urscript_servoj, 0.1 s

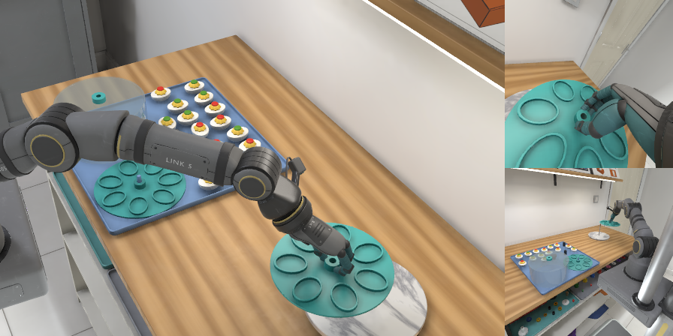R joints 32 54 -10 45 5 42 31, 607 -380 188, 25 14 -96, 46 -89 0, 18, tips 13 23 104, 20 53 105, 5 53 105. Torso joints 588. Base. Camera 169 -1021 1021, 32 70 -64, 91 -42 0
servoj([0.5542, 0.9343, -0.1685, 0.7914, 0.0916, 0.7289, 0.5352])
rq_move(199)
set_thumb([0.013, 0.023, 0.104])
set_index([0.020, 0.053, 0.105])
set_middle([0.005, 0.053, 0.105])
set_torso([0.588])
set_base([0.000, 0.000, 0.0000])

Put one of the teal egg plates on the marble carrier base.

servoj([0.5525, 0.9262, -0.1686, 0.8046, 0.0916, 0.7228, 0.5353])
rq_move(245)
set_thumb([0.016, 0.042, 0.098])
set_index([0.019, 0.043, 0.102])
set_middle([0.005, 0.045, 0.101])
set_base([0.036, -0.021, 0.0421])
